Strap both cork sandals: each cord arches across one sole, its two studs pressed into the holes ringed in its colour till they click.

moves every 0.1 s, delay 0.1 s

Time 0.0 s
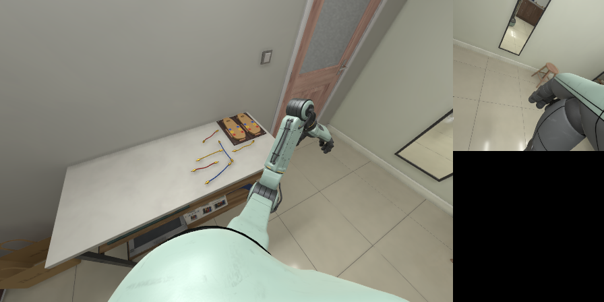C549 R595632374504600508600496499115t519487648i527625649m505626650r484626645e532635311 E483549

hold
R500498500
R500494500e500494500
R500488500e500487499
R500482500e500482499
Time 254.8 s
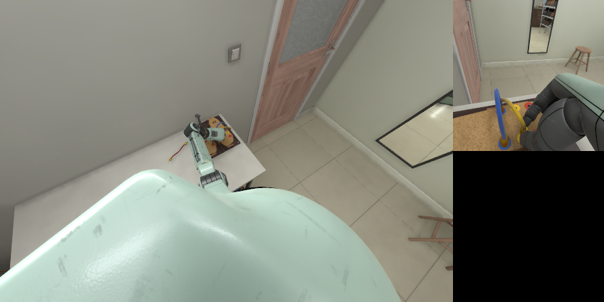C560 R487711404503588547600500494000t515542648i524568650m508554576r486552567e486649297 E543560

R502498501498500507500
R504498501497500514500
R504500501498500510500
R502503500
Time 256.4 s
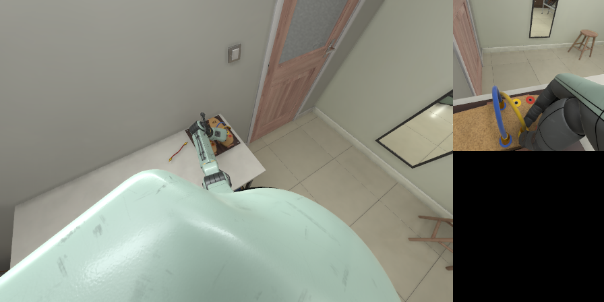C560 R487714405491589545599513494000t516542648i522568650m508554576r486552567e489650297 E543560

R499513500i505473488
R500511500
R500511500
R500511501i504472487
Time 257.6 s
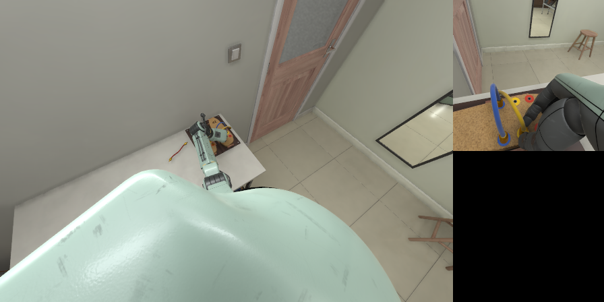C560 R487714403491589545599513494002t516540649i524569650m508554576r486552567e490650296 E543560

R511480491500487494500t501498500i499503500m500499502r500499502
R517480508500481492500t502494500i498507500m500499507r500498506
R520486520500477491500t502491500i497510500m500498509r500499506
R520494524500476490500t502493500i498509500m500499508r500499507
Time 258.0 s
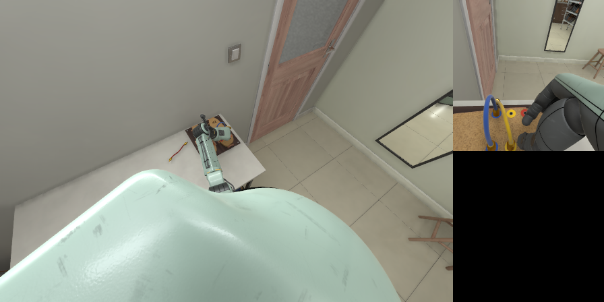C560 R493706402489590542598504517007t518537649i523574650m508552581r486550572e494656288 E543560

R518498522501476490500i498505500m499500506r500499506
R515500519501475490500m499500503r500498505
R514500516501475490500m500501502
R513500515500475491500m500501502
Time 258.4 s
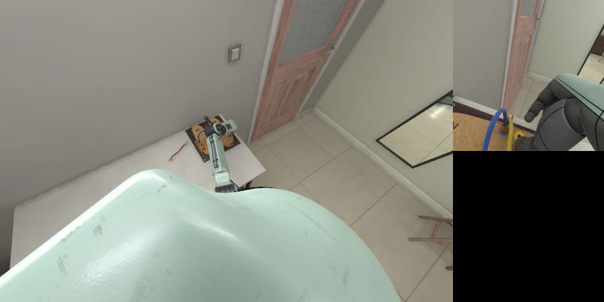C560 R500705411488592537584489553015t519532649i520580650m508552588r486549579e499657286 E543560

R511501514500475491500
R510501514500475491500
R509502512500477491500
R508501511501478492500
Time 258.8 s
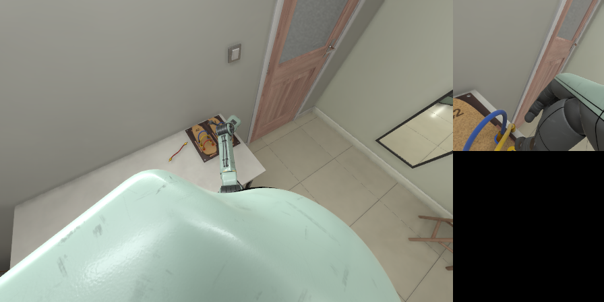C560 R505706417489594532556480580016t519532649i520580650m508553589r486548579e504657286 E543560

R507502510500479493500
R507503509500480493500
R507503509500481493500
R507503508499481494500
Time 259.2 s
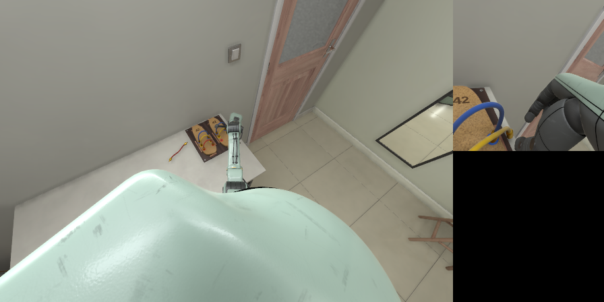C560 R509707421491596528526475593016t519532649i520580650m508553589r486548579e508656290 E543560

R506503508499481494500
R506504508499480493500
R506505508499480492500
R506504508499480493500
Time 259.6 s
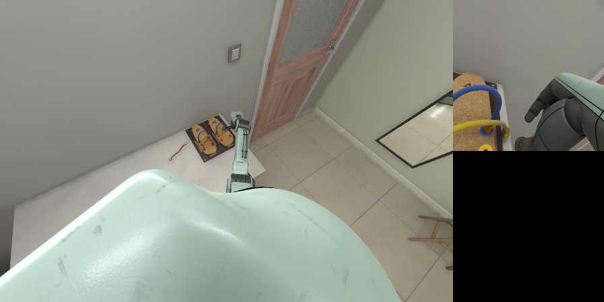C560 R511709425493597524495476597016t519532649i520580650m508553589r486548579e513652296 E543560

R505503507499483494500
R504502505499487495500
R502501502500493498500
R500500500500498500500
